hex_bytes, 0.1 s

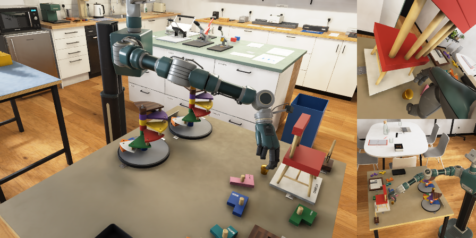R 349 562 742, 0 100 0, 7 0 -100, 55, tips 15 12 124, 24 82 126, 6 82 125, -10 40 66, -21 39 60. Base. Camera 623, 2 48 88, 100 -4 0

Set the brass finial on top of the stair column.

7F780580E8008008007897FE8288008007DA7FA8007DA7FC800800800800800800800800800
